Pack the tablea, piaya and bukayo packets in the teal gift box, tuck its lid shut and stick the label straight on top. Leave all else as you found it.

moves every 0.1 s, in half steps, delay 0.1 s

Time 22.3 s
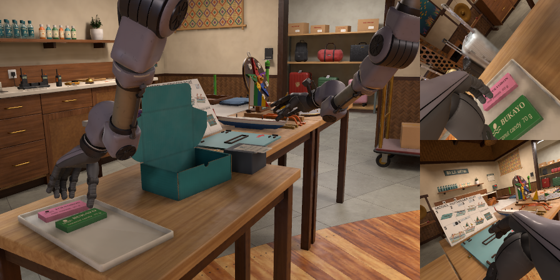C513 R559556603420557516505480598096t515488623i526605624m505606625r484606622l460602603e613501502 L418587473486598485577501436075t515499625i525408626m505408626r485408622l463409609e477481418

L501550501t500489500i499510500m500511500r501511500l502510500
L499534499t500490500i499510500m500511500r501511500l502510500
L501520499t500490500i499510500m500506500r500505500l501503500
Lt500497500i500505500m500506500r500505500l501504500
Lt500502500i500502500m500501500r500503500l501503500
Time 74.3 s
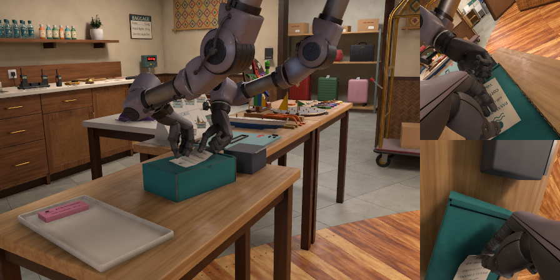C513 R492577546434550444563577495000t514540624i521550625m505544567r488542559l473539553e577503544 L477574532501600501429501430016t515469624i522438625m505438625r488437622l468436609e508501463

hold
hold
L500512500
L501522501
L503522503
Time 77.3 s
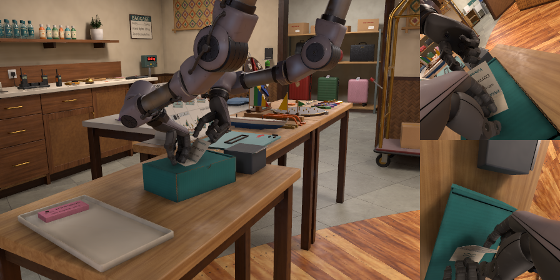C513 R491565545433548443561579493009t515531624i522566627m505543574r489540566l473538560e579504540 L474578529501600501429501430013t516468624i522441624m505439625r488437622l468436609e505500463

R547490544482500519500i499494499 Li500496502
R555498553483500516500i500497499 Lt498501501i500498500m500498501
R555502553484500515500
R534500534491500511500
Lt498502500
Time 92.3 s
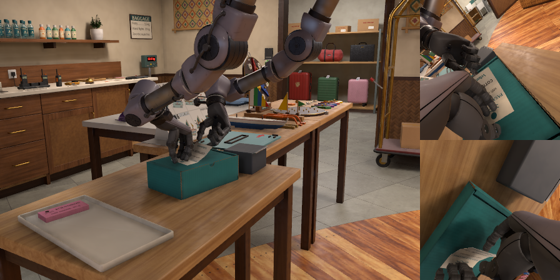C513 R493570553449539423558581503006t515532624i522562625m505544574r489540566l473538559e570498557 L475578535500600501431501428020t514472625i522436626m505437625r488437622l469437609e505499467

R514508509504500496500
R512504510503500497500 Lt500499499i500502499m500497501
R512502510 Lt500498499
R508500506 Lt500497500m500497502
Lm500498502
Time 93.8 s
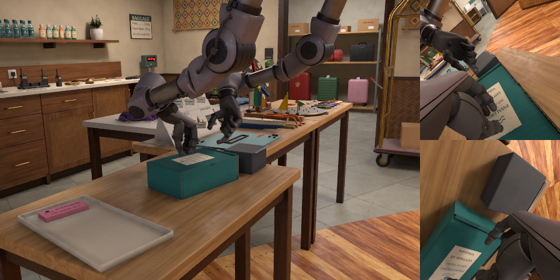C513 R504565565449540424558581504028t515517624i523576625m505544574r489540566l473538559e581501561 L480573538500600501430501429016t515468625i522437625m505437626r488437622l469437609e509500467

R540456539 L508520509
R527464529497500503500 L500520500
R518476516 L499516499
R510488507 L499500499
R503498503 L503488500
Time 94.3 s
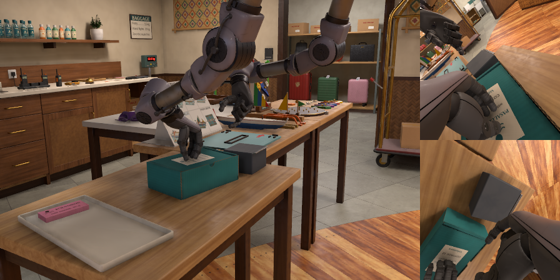C513 R513554574448537423556583502031t515515624i523578625m505544574r489540566l473538559e591501566 L483578540500600501429501429016t515468625i522437625m505437625r488437622l469437609e509499470

L512480513
L523482525
L529498528
R500500500 L525516523
L514522515
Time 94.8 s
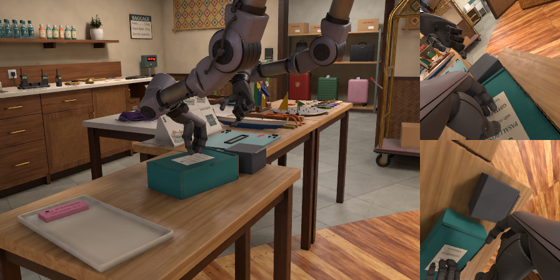C513 R514553574448536423556583502031t515515624i523578625m505544574r489540566l473538559e592501567 L487575545500600501430501429016t515468625i522437625m505437625r488437622l469437609e513500473

L505518506
L503502503
L506490503
L511490509
L512498513
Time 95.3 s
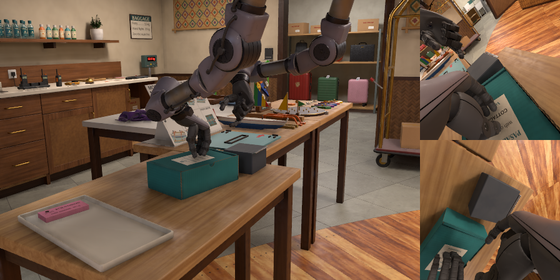C513 R514553574448536423556583501031t515515624i523578625m505544574r489540566l473538559e592501567 L489576547500600501430501429016t515469625i522437625m505437625r488437622l469437609e514500474

L511510512
L505514506
L500500500
L499486499
L499476499
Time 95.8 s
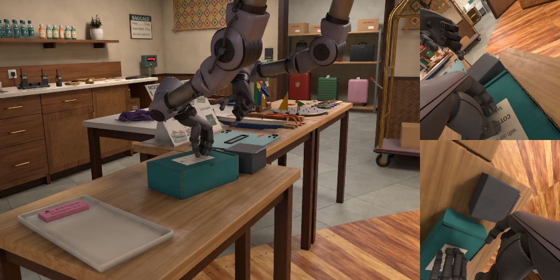C513 R514553574448536423555583502031t515515624i523578625m505544574r489540566l473538559e592501567 L491577549500600500430500429016t515469625i522437625m505437625r488437622l469437609e514499475

L497476497
L497486497
hold
L500498500
hold
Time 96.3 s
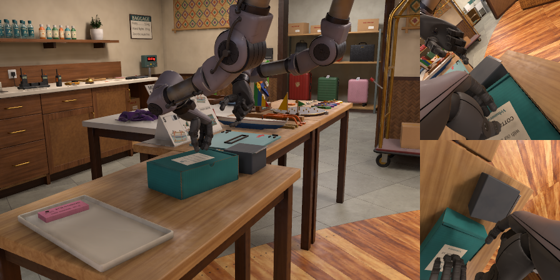C513 R514553574448536423555583501031t515515624i523578625m505544574r489540566l473538559e592501567 L491573549500600501429501429016t515469625i522437625m505437625r488437622l469437609e516500474

hold
L490478487503500497500t500501500i500499500m500499500r500499500l500498500
L480454473507500493500t500505500i500495500m500496500r500495500l499495500
L472442452509500489500t500508500i501492500m500492500r499492500l498492500
L466440441510500488500t500511500i501490500m500490500r499490500l498490500
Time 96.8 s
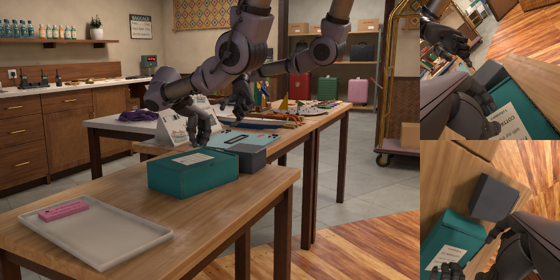C513 R514553574448536423555583501031t515515624i523578625m505544574r489540566l473538559e592501567 L488566544504600504430506429021t515471625i522435625m505435625r488434622l468434609e515502468

L462438434512500486500t500512500i501489500m500489500r499489500l498489500
L462440431512500486500t500512500i501489500m500489500r499489500l498491500
L469452441510502488500i501491500m500491500r499492500l499493500
L477464455509502489500l499495500
L488480478506500495500i500498500r500498500
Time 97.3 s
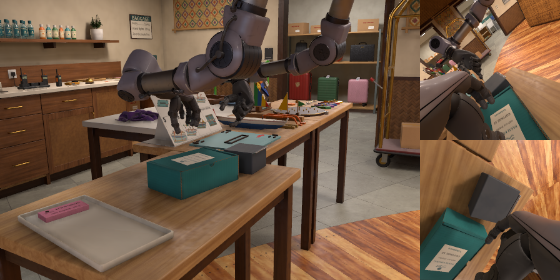C513 R514553574448536423555583501031t515515624i523578625m505544574r489540566l473538559e592501567 L480552529514598514431520431051t515486625i523420625m505420625r486420622l465420609e510503455

L496494493
hold
L500500500
hold
hold
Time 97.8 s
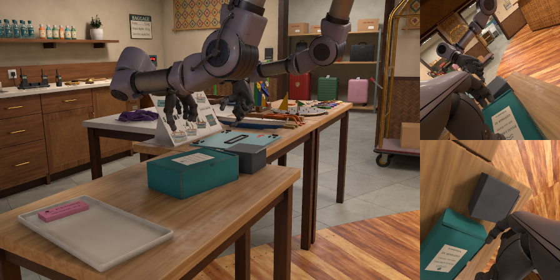C513 R514553574448536423555583501031t515515624i523578625m505544574r489540566l473538559e592501567 L479549527516597517431523431055t514488625i524418625m505418625r486418622l465418609e509503452

hold
hold
hold
hold
hold
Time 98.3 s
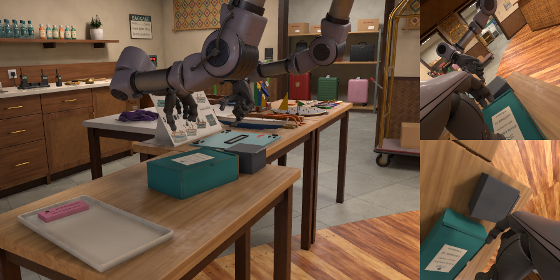C513 R514553574448536423555583501031t515515624i523578625m505544574r489540566l473538559e592501567 L479549527516597517431523431055t514488625i524418625m505418625r486418622l465418609e509503452

done
